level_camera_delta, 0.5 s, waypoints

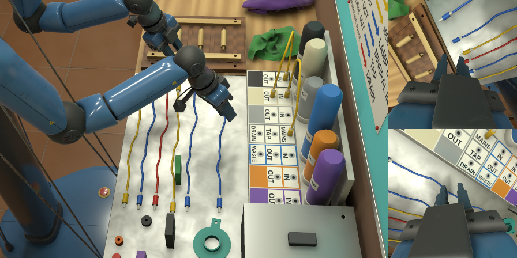R 71 1014 833, 42 91 4, 59 -24 -77, 24. L -65 988 1032, 40 92 5, -60 30 -74, 24. Base. Camera 1111, -1 79 61, 100 2 0

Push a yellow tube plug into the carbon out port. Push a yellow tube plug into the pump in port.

R346499369453464538500 L419522499543538537500 B500500500
